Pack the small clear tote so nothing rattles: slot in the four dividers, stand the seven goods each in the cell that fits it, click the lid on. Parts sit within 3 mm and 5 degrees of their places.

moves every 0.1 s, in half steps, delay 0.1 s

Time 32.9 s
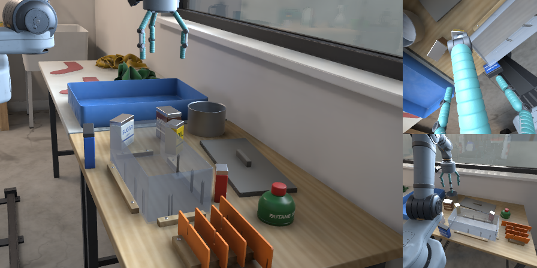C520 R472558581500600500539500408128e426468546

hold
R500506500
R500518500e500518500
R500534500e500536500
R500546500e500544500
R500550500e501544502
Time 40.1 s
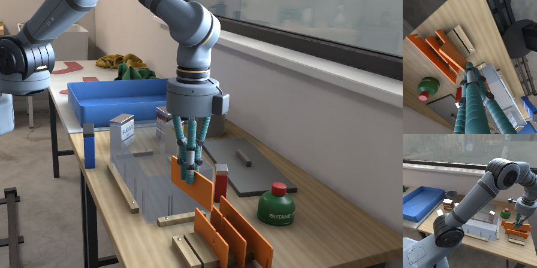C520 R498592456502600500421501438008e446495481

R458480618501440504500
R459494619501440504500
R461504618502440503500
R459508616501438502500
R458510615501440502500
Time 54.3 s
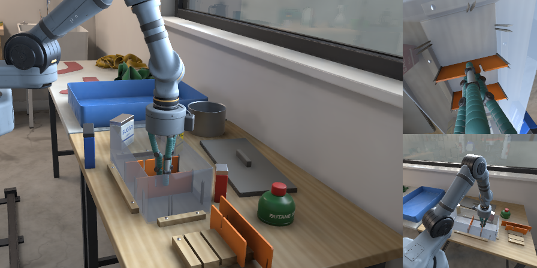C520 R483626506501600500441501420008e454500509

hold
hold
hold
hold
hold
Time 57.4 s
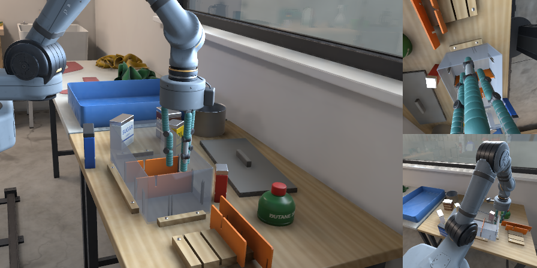C520 R494602482501600500441501420033e451488486

hold
hold
hold
hold
R508484491500504500500
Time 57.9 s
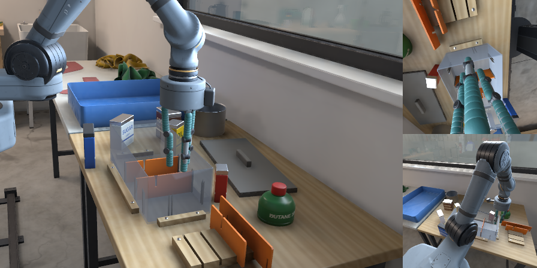C520 R494602482501600500440501420033e451488486

R518474478500510500500
R537486453500520500500
R558510431500532500500
R571530419501538502500
R569542417500538500500
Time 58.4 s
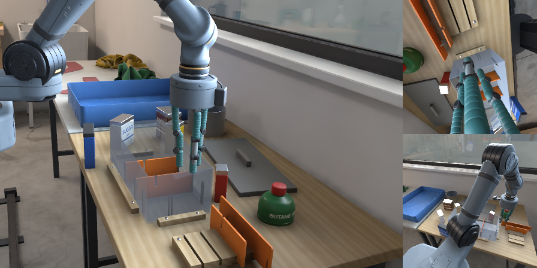C520 R504600470500600500426500432033e459494477

R567546417499536498500
R563546425499534498500
R548538442499528498500
R536528459500520497500
R519514479
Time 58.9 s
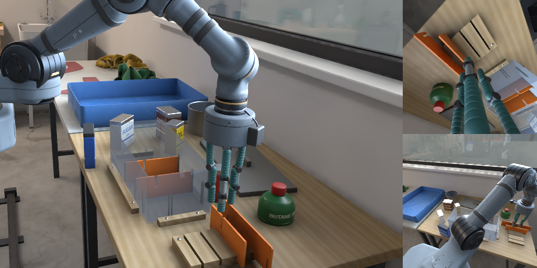C520 R519612450499600501409499458033e471510464

R506504495498502497500
hold
hold
R500514500
R500530500
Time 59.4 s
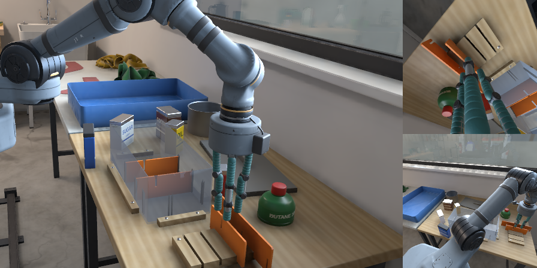C520 R521613449500600500408500460033e472511464

R500538503
R500538503
R500538500
R500532500
R501520502
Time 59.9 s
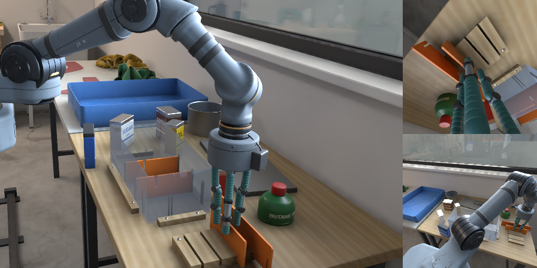C520 R521623449500600500408500460033e475516464

hold
hold
hold
R500500500500500500467
hold
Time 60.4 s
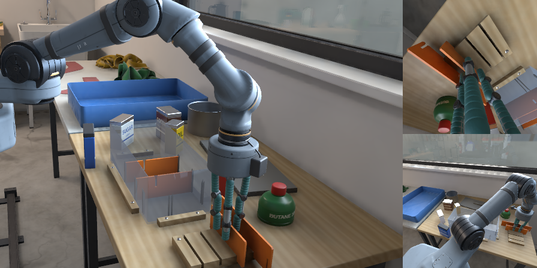C520 R521625450500600500408500460033e475517464

hold
hold
hold
hold
R500500500
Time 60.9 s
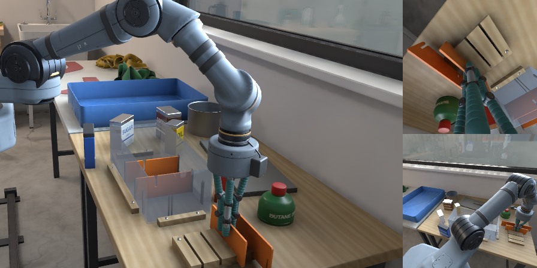C520 R521625450500600500408500460010e475517464

hold
R500496500
R500478500
R500454500
R497426505500496500500
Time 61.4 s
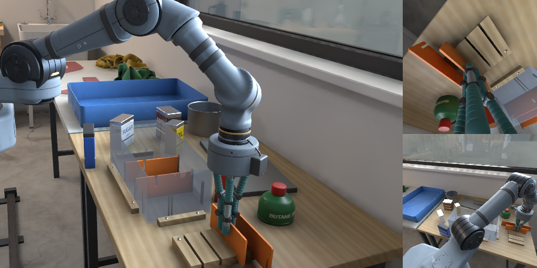C520 R521622450500600500408500460008e474514464

R490404510501488502500
R479400525501470502500
R468410540501454502500
R460434552501442502500
R455454556500436503500
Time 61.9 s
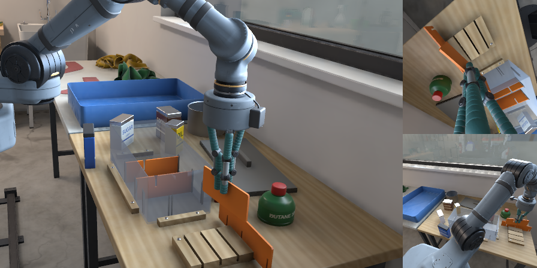C520 R516598456502600500422501437008e462497470

R455472556500434503500
R457482555500436503500
R455490556501436502500
R453494557501434502500
R455494556501436502500
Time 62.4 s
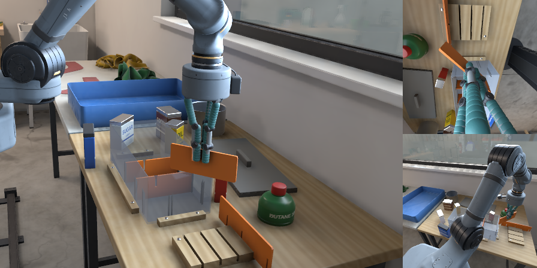C520 R504592471501600500473501404008e451488479

R457496555500436503500
R458498554500438503500
R460502549501442502500
R469506538501454502500
R480508526501470502500
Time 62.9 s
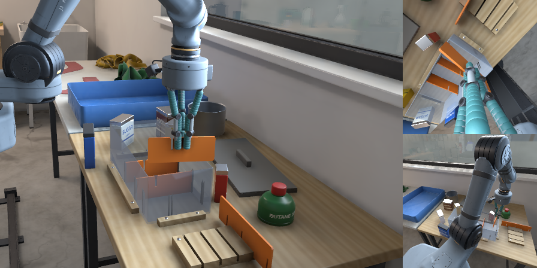C520 R494591485501600500526500403008e444484484

R490506513501484502500
hold
R500500500
hold
hold
